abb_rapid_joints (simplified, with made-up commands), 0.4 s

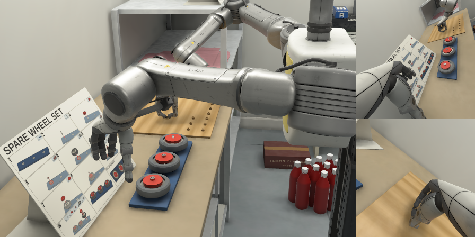R joints 83 76 -96 119 -132 48 -101, 564 -257 34, 3 3 -100, 100 7 3, 0, tips 18 38 122, 19 61 124, 7 48 72, -11 45 64. L joints 63 111 -58 121 123 -51 -23, 501 443 231, 0 0 -100, -71 70 0, 104, tips 9 10 133, 25 -112 135, 6 -113 135, -11 -113 131. Torso joints 656. Base. Camera 186 1226 708, 20 -89 -41, -98 -20 -4
T_ROB_R: MoveAbsJ [83.3,76.3,-96.1,119.3,-131.7,48.4,-101.4], v10, fine, tool0;
T_ROB_R: g_MoveTo 0.0;
T_ROB_R: Set_thumb [17.6,38.4,122.4];
T_ROB_R: Set_index [18.9,61.1,124.0];
T_ROB_R: Set_middle [7.3,47.9,71.8];
T_ROB_R: Set_ring [-10.6,45.4,63.8];
T_ROB_L: MoveAbsJ [63.3,111.4,-57.6,120.6,123.4,-50.8,-22.8], v10, fine, tool0;
T_ROB_L: g_MoveTo 103.7;
T_ROB_L: Set_thumb [8.8,10.0,133.1];
T_ROB_L: Set_index [24.9,-112.5,134.8];
T_ROB_L: Set_middle [6.5,-112.6,135.3];
T_ROB_L: Set_ring [-11.3,-113.2,131.3];
Set_torso [655.6];
Set_base [0.0,0.0,0.0];

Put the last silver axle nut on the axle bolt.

T_ROB_R: MoveAbsJ [84.4,71.8,-95.5,122.3,-130.4,44.2,-103.7], v200, fine, tool0;
T_ROB_R: Set_thumb [18.6,48.9,118.4];
T_ROB_R: Set_index [20.5,51.6,119.5];
T_ROB_R: Set_middle [7.3,48.3,69.3];
T_ROB_R: Set_ring [-11.6,46.8,60.8];
T_ROB_L: MoveAbsJ [63.2,111.4,-57.8,120.7,123.3,-50.6,-22.9], v10, fine, tool0;
Set_torso [656.9];
Set_base [0.0,-0.2,0.0];
